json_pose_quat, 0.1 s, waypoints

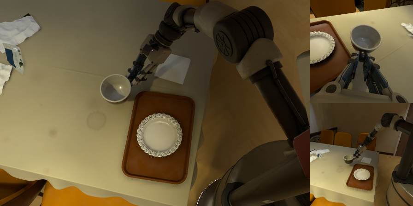R 335 511 858, -54 46 -71, 64 77 1, 19. Camera -139 312 1813, 38 11 -92, 22 -97 -2
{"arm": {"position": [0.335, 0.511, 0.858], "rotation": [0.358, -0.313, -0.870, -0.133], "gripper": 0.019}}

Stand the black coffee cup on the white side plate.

{"arm": {"position": [0.310, 0.468, 0.864], "rotation": [0.371, -0.241, -0.891, -0.101], "gripper": 0.000}}
